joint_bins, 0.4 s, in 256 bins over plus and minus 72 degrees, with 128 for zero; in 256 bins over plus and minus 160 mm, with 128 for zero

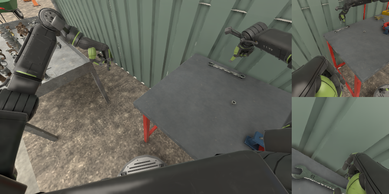R joints 105 62 -116 58 -115 59 -115, 570 -640 95, 6 -7 -100, 52 -85 9, 29, tips 16 17 107, 16 77 107, 7 44 74, -10 41 65, -21 39 59. L joints 74 25 -44 68 101 -96 -15, 510 84 175, -44 -19 -88, -38 92 -1, 0, tips 21 -44 80, 17 -48 124, 6 -44 75, -10 -40 66, -22 -39 60. Torso joints 381. Base. Head -10 53. Camera 97 -15 481, 59 -11 -80, -18 -98 0

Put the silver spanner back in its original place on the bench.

144 151 130 173 113 152 140 76 128 128 128 128 128 128 128 128 128 128 128 128 128 128 128 128 128 128 127 128 128 128 0 128 128 128 128 128 128 128 128 128 128 128 128 128 128 128 128 128 128 128 128 128
